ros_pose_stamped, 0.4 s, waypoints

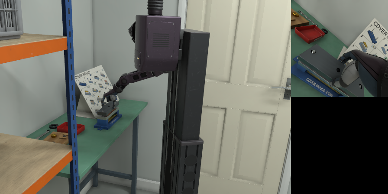R 188 -460 101, 3 5 -100, 86 -50 0, 51, tips 12 7 105, 19 71 105, 5 71 105, -8 36 47, -18 35 43. Base. Camera 365 1139 663, -24 -93 -30, -97 24 4
pose: {position: {x: 0.1882, y: -0.4598, z: 0.1010}, orientation: {x: -0.867, y: -0.498, z: -0.026, w: 0.014}}
gripper: {position: 0.0514}
thumb: {thumb_x: 0.0117, thumb_y: 0.0067, thumb_z: 0.1046}
index: {index_x: 0.0193, index_y: 0.0706, index_z: 0.1054}
middle: {middle_x: 0.0047, middle_y: 0.0709, middle_z: 0.1052}
ring: {ring_x: -0.0082, ring_y: 0.0358, ring_z: 0.0473}
little: {little_x: -0.0182, little_y: 0.0351, little_z: 0.0433}
base: {forward: 0.0000, left: 0.0000, turn_left: 0.000}

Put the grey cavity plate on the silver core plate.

pose: {position: {x: 0.1885, y: -0.4605, z: 0.0886}, orientation: {x: -0.867, y: -0.497, z: -0.026, w: 0.015}}
gripper: {position: 0.0373}
thumb: {thumb_x: 0.0139, thumb_y: 0.0236, thumb_z: 0.1031}
index: {index_x: 0.0191, index_y: 0.0625, index_z: 0.1049}
middle: {middle_x: 0.0051, middle_y: 0.0617, middle_z: 0.1038}
ring: {ring_x: -0.0087, ring_y: 0.0363, ring_z: 0.0465}
little: {little_x: -0.0184, little_y: 0.0348, little_z: 0.0426}
